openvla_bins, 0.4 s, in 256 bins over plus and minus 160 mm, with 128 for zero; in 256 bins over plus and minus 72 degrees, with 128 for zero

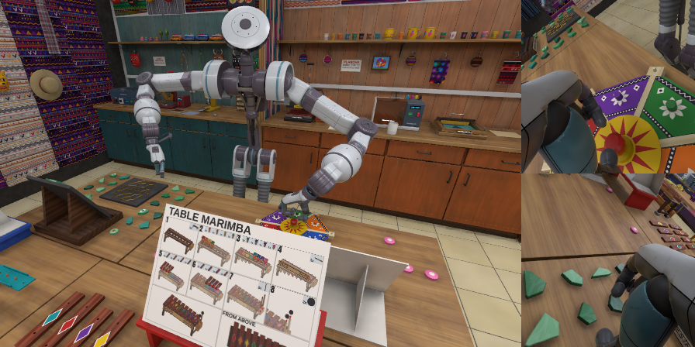R -542 10 1430, -1 91 42, 37 39 -84, 31, tips 24 22 136, 24 94 137, 9 54 93. L 144 204 1157, 2 90 43, 89 18 -43, 21, tips 24 -30 133, 25 -86 135, 8 -56 86. Base. Camera 1536, 1 -90 -43

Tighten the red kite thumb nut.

128 128 128 128 128 128 67 128 128 128 128 128 128 128 128 128 130 128 127 128 70 101 44 128 128 128 128 128 128 128 129 132 128 128 128
